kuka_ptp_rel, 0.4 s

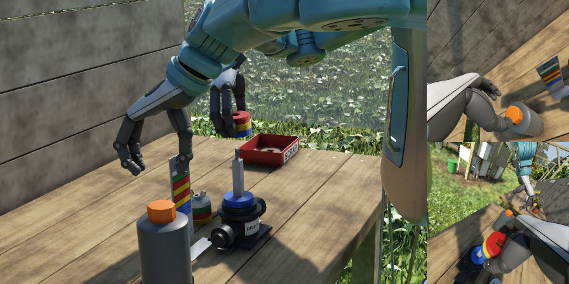R joints 65 30 -57 106 84 -75 -7, 415 -29 211, -19 7 -98, 25 97 2, 50, tips 15 14 124, 21 80 126, 4 79 125. L joints 117 58 -119 122 57 -56 69, 493 232 224, 0 0 -100, -99 14 0, 52, tips 15 -13 124, 21 -80 126, 4 -80 125. Torso joints 322. Base. Camera 264 1024 509, 17 -94 -30, -98 -17 -5

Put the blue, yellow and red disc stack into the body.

R: PTP_REL {A1 0.39, A2 -3.54, A3 -1.31, A4 -1.09, A5 -1.99, A6 0.47, A7 1.77}
R: GRIP(35.0)
L: GRIP(52.0)
